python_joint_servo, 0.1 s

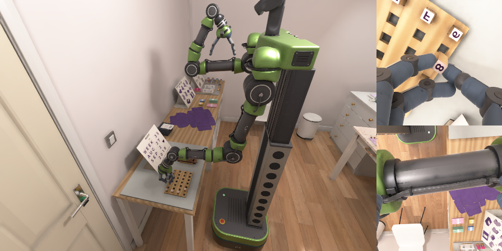R joints -2 78 129 -1 113 1, 266 -213 1587, 0 0 -100, 100 0 0, 126, tips 0 -75 146, 12 74 147, -12 74 147. L joints 3 5 81 -17 -53 -153, 546 272 876, -5 0 -100, 91 41 -4, 0, tips 0 12 145, 12 -11 145, -12 10 129. Torso joints 790. Base. Camera 211 986 1831, 20 -81 -56, -98 -22 -3
right.servo_j([-0.031, 1.357, 2.257, -0.022, 1.971, 0.015])
right.gripper.move(0.126)
right.move_thumb(0.000, -0.075, 0.146)
right.move_index(0.012, 0.074, 0.147)
right.move_middle(-0.012, 0.074, 0.147)
left.servo_j([0.053, 0.089, 1.421, -0.303, -0.916, -2.665])
left.gripper.move(0.000)
left.move_thumb(0.000, 0.012, 0.145)
left.move_index(0.012, -0.011, 0.145)
left.move_middle(-0.012, 0.010, 0.129)
torso.move(0.790)
base.move(0.000, 0.000, 0.000)

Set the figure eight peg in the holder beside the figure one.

right.servo_j([-0.030, 1.358, 2.258, -0.021, 1.971, 0.015])
left.servo_j([-0.051, 0.036, 1.518, -0.364, -0.994, -2.552])
left.move_thumb(0.000, 0.004, 0.142)
left.move_index(0.012, -0.005, 0.142)
left.move_middle(-0.012, 0.012, 0.128)
